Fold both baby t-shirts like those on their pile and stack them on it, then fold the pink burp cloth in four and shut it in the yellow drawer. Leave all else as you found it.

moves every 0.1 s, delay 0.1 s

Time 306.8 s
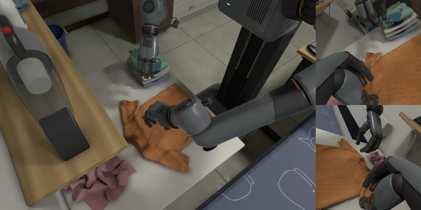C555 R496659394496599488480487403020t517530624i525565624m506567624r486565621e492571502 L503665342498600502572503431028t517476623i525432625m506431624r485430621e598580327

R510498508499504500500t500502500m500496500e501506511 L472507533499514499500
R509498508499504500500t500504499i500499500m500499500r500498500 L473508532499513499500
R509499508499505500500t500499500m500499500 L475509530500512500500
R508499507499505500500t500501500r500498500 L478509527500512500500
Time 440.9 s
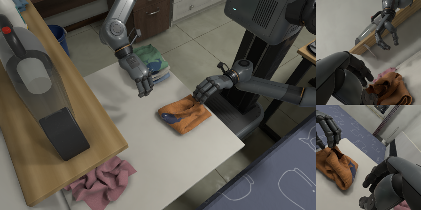C555 R489661376508599489560486421019t517529624i525565625m506565625r486565621e498599477 L543678377436562454550579536025t516474623i525432624m506432624r486432621e664660362

L507490503501500498500
L506488502502500498500
L506487501502500498500
L506487500502500497500
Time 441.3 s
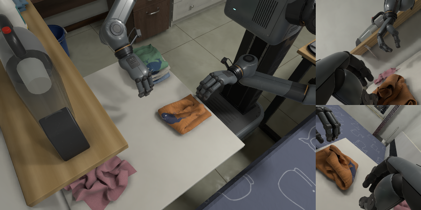C555 R489662376508599489560486421019t517529624i525565625m506565625r486565621e498599477 L546673379437564456552577537025t516474623i525432624m506432624r486432621e666659363

L505488500501500497500
L503492500
hold
hold
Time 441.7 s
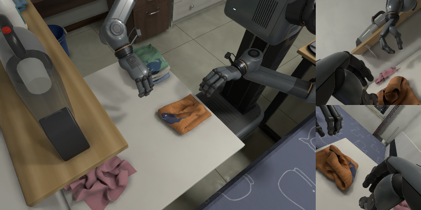C555 R489661376508599489560486421019t517529624i525565625m506565625r486565621e498599477 L548669379439567457555574538025t516474623i525432624m506432624r486432621e668657362

hold
R503499500m500499500 L498497490501500500500t500501500r500499500
R505499501t500501500i500499500r500499500 L496495480501501499500i500499500m500499500e500487486
R508499501501500501500m500499500 L494493475501501499500
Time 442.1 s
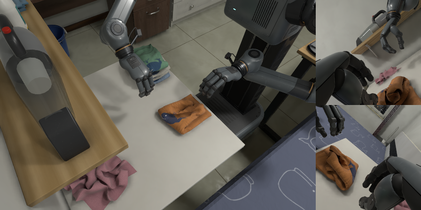C555 R490661376508599489560486422019t517529624i525565625m506564625r486565621e498598477 L548668376440567457555574539026t516474623i525432624m506432624r486432621e668657362

R510499500r500498500 L494493474501501498500t500501500r500499500
R513499500t500501500i500499500m500499500 L494493473502502497500
R515500500501500501500 L493492473502502497500t500502500i500499500m500499500r500499500
R517500499t500505499i500497499m500499499r500499500 L492492472502502497500
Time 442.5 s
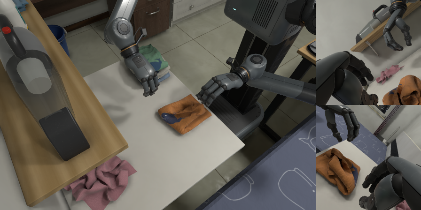C555 R494661376507599490560487421017t517530624i525563625m506563625r486563621e498597478 L545665364441570461559571539027t516475623i526431624m506431624r485431621e669649355

R520500498501500501500t500501500i500499500m500499500 L492493470502502496500i500498500m500498500r500499500e499477483
R525501498502500501500t500504499i500497499m500499500 L491493469503502495500e498475482
R530502497503500502500t500499500i500499500r500499500 L490492468504502495500t500502500i500498500m500498500r500498500e497475483
R538504495503500503500t500502500i500499500 L490492466504503494500
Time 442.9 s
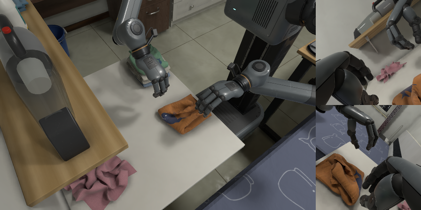C555 R504661375505600492560491421012t517533623i525561624m506562624r486562621e498594479 L541662351445576466564565540031t516477623i526429624m506429624r485430621e669640348

R546506493504500503500t500499500i500501500m500499500 L490493466504503492500t501503500i500497500m500497500r500497500
R549509493504500502500i500501500 L489493467505503491500
R546511493504500502500t500499500m500501500 L488493467505504490500t500503500i500497500m500497500r500497500
R536512495503500502500m500499500 L487494470505504489500
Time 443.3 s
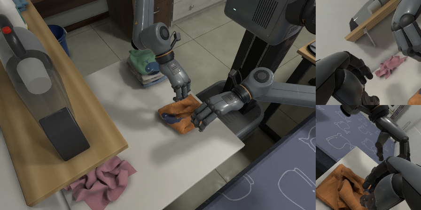C555 R523665372501600498561497421012t517533623i525561624m506561624r486562621e500588474 L537659337453584474573554541037t517479623i526426624m506426624r485426621e666628341

R526512497m500499500 L485496472506503489500t500503500i500498500m500497500r500497500
R516514499m500499500 L484498474506502488500m500498500
R510516499500500500500 L483498476507502487500t500503500i500498500m500498500r500497500
R506517500 L484498479506502487500
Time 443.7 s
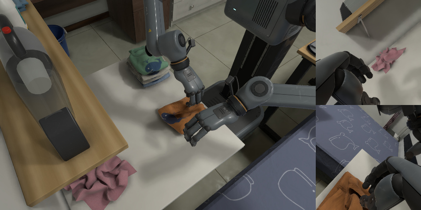C555 R533670371500600500561500420012t517533623i525561624m506561624r486562621e502587467 L531658325467593483583537541042t517482623i526424624m506423624r485423621e659617335

R504517500 L486498483506501488500t500502500i500498500m500498500
R502515500 L490499489505500491500m500499500
R501513500 L493499494503500494500t500501500m500499500
R501511501 L495500497502500495500e487495497
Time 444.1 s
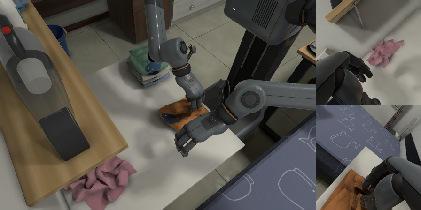C555 R535677371500600500561500421012t517533623i525561624m506561624r486562621e502591465 L526657319482598492588520542046t517484623i526422624m506422625r485422621e648613331

R500510501r500498500 L496500498501500496500
R500508500t500504500i500498500m500499500r500495500 L497499498501500498500
R500506500t501507498i500496499m500498499 L498500499501500499500
R501504500t501507498r500496500
